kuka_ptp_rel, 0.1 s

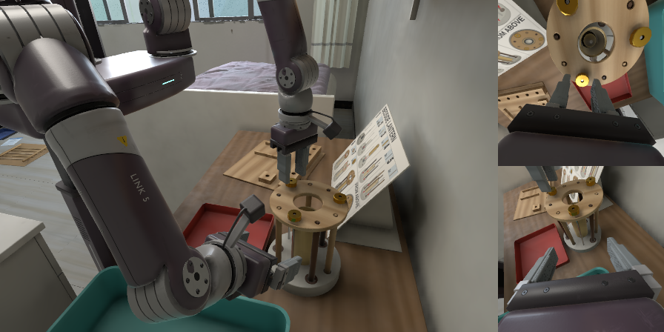R joints 13 59 58 28 -118 -67 -142, 508 -109 226, 5 82 -57, 100 -7 -1, 94. L joints -11 41 34 82 0 22 167, 458 111 245, 0 0 -100, -40 -92 0, 40. Torso joints 916. Base. Camera 666 -402 598, -46 72 -52, 86 51 -4

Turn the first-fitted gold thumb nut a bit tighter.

R: PTP_REL {A1 0.00, A2 0.05, A3 -0.03, A4 -0.02, A5 -0.01, A6 -0.01, A7 0.01}
L: PTP_REL {A1 -0.15, A2 0.89, A3 0.17, A4 -0.56, A5 0.00, A6 -0.49, A7 0.15}
L: GRIP(38.9)
